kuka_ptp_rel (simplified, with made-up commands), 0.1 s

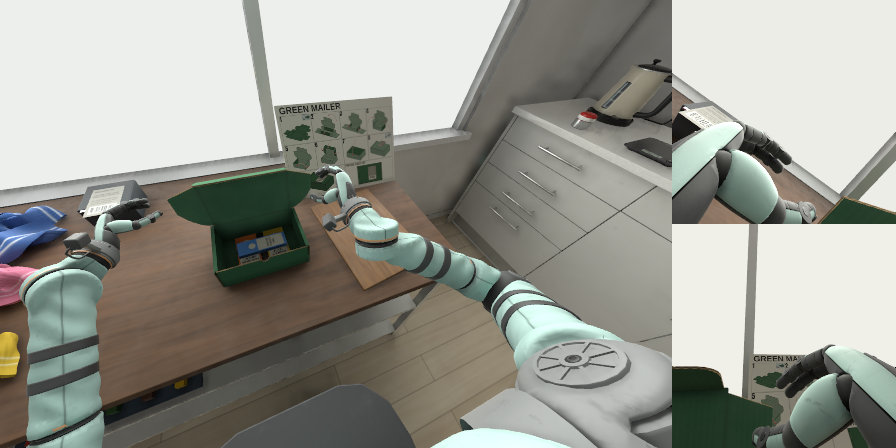R joints 32 47 -30 129 1 -69 129, 556 -162 981, 74 50 -46, 68 -51 53, 42, tips 12 12 104, 17 66 105, 3 67 105. L joints 28 14 8 99 52 -43 71, 643 204 930, 55 -82 -14, -83 -56 0, 42, tips 13 -12 104, 17 -66 105, 3 -67 105. Torso joints 197. Base. Head -22 39. Camera 167 -32 1314, 59 -29 -75, -36 -93 7

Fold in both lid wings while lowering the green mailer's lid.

R: PTP_REL {A1 -1.11, A2 1.18, A3 2.08, A4 -3.56, A5 1.28, A6 7.65, A7 2.42}
R: GRIP(42.1)
L: PTP_REL {A1 0.27, A2 -0.16, A3 0.00, A4 0.02, A5 -0.32, A6 -0.20, A7 0.28}
L: GRIP(42.2)
